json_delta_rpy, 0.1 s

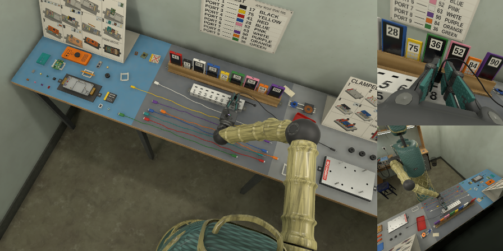R 849 148 888, 100 4 -1, 4 -100 -1, 15. Base. Camera 98 107 2242, 35 14 -93, 39 -92 0

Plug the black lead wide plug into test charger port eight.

{"arm": {"position": {"x": 0.1, "y": 0.0, "z": -3.1}, "grip": 0.00}}
